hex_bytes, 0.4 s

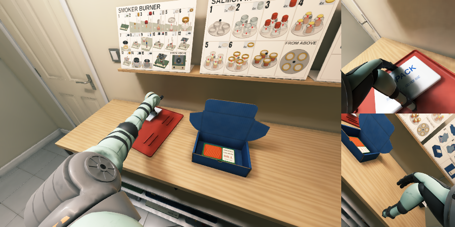R 459 350 37, 1 100 7, 25 -7 96, 70, tips 13 -2 104, 18 80 106, 4 80 105. L -170 549 724, 19 96 19, 85 -7 -52, 81, tips 13 13 102, 18 -89 104, 3 -93 104. Base. Head 43 34. Camera 570, -3 61 79, 100 6 0

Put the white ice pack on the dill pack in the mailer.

7FC7FC80080080080022E8008008008008008008008008008008008008008008001D480B7F38018018027FE80584E802800800800800800
